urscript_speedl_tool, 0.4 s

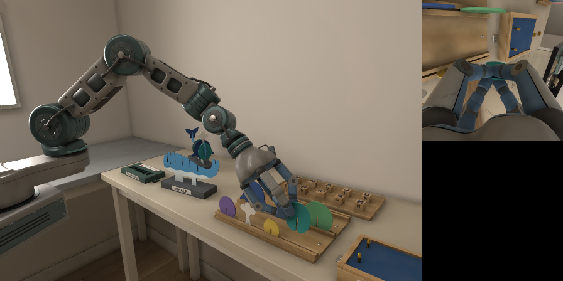R 152 295 534, 52 70 -49, -12 -51 -85, 2, tips 0 -11 156, 11 0 157, 0 11 156, -11 0 156. Base. Camera 383, -1 24 97, 100 6 0

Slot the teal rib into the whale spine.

speedl(in_tool([-0.015, -0.040, -0.176, 0.25, 0.24, -0.35]), a=5)
rq_move(255)
set_thumb([0.000, 0.000, 0.000])
set_index([0.000, 0.000, 0.000])
set_middle([0.000, 0.000, 0.000])
set_ring([0.000, 0.000, 0.000])
set_base([0.000, 0.000, 0.000])
